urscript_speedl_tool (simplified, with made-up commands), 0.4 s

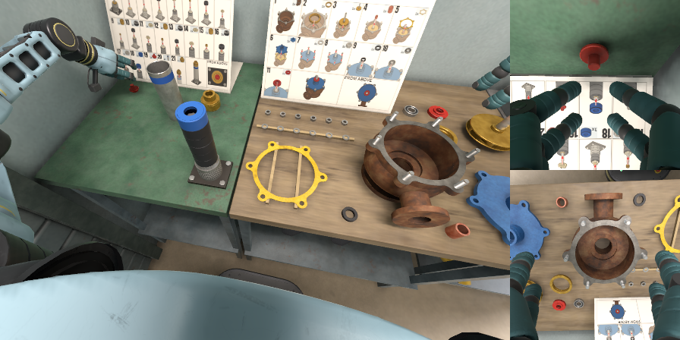R 365 167 210, 0 100 0, -98 0 21, 112, tips 19 -66 131, 19 66 131, -19 66 131, -19 -66 131. L -422 402 630, 14 77 63, -98 0 21, 26, tips 18 21 131, 19 -21 131, -19 -21 131, -19 21 131. Base. Camera 1288, 0 85 53, 100 0 0

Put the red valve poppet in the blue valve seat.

right: speedl(in_tool([0.000, 0.000, 0.000, 0.00, 0.00, 0.00]), a=5)
right: rq_move(0)
right: set_thumb([0.000, 0.000, 0.000])
right: set_index([0.000, 0.000, 0.000])
right: set_middle([0.000, 0.000, 0.000])
right: set_ring([0.000, 0.000, 0.000])
left: speedl(in_tool([0.035, -0.002, 0.043, 0.00, 0.00, 0.00]), a=5)
left: rq_move(198)
left: set_thumb([0.000, 0.000, 0.000])
left: set_index([0.000, 0.000, 0.000])
left: set_middle([0.000, 0.000, 0.000])
left: set_ring([0.000, 0.000, 0.000])
set_base([0.000, 0.000, 0.000])
